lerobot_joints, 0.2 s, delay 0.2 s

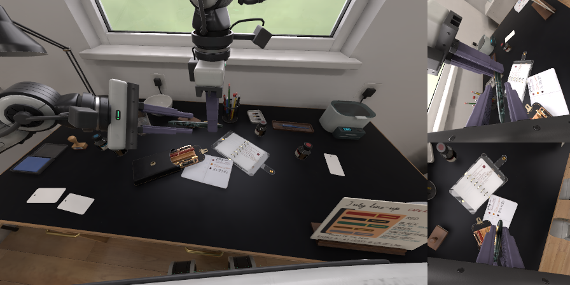R joints 132 9 -119 86 -46 77 160, 442 -23 229, 0 0 -100, -99 17 0, 14. L joints 62 61 -54 128 -87 44 -61, 441 46 238, 33 -82 -46, -69 12 -71, 28. Torso joints 266. Base. Camera 149 -5 483, 67 -4 -74, -7 -100 0
{"right_j1.pos": 132.4, "right_j2.pos": 9.2, "right_j3.pos": -119.2, "right_j4.pos": 86.4, "right_j5.pos": -45.7, "right_j6.pos": 77.1, "right_j7.pos": 160.4, "right_grip.pos": 11, "left_j1.pos": 62.0, "left_j2.pos": 60.7, "left_j3.pos": -54.2, "left_j4.pos": 127.6, "left_j5.pos": -86.8, "left_j6.pos": 44.3, "left_j7.pos": -61.4, "left_grip.pos": 22, "t1.pos": 265.7, "forward.pos": 0.0, "left.pos": 0.0, "turn_left.pos": 0.0}

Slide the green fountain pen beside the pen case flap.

{"right_j1.pos": 125.3, "right_j2.pos": 8.9, "right_j3.pos": -121.1, "right_j4.pos": 84.1, "right_j5.pos": -51.1, "right_j6.pos": 73.7, "right_j7.pos": 150.6, "right_grip.pos": 0, "left_j1.pos": 62.0, "left_j2.pos": 69.0, "left_j3.pos": -50.3, "left_j4.pos": 128.7, "left_j5.pos": -77.5, "left_j6.pos": 48.0, "left_j7.pos": -63.0, "left_grip.pos": 0, "t1.pos": 265.7, "forward.pos": 0.0, "left.pos": 0.0, "turn_left.pos": 0.0}
